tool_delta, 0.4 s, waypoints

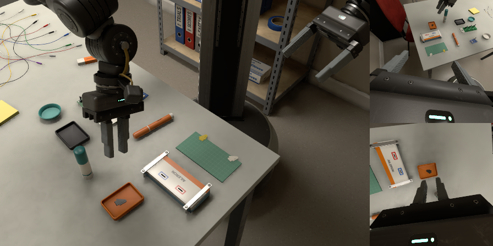R -138 542 441, -3 89 -46, -68 -35 -64, 23. L 248 436 583, -72 59 -36, -33 17 93, 110. Camera 675, 0 73 69, 100 0 0

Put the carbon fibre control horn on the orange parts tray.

done
